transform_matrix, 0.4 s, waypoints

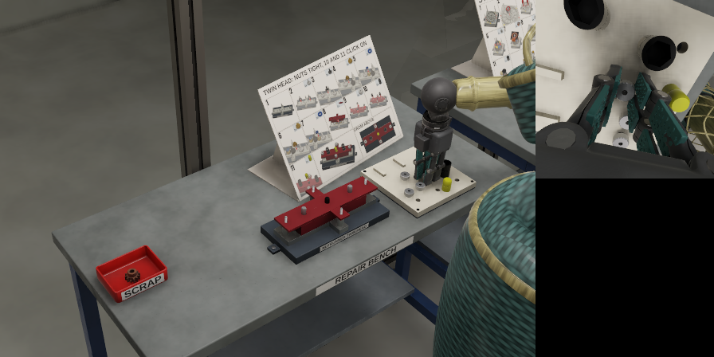R 554 -395 41, 0 -1 -100, -99 11 0, 20. Base. Camera -318 967 1211, 59 -54 -60, -68 -73 0
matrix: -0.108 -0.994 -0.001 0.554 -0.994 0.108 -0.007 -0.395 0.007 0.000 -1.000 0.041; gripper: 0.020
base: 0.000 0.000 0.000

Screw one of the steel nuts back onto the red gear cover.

matrix: -0.108 -0.994 0.000 0.555 -0.994 0.108 -0.007 -0.395 0.007 0.000 -1.000 0.057; gripper: 0.000
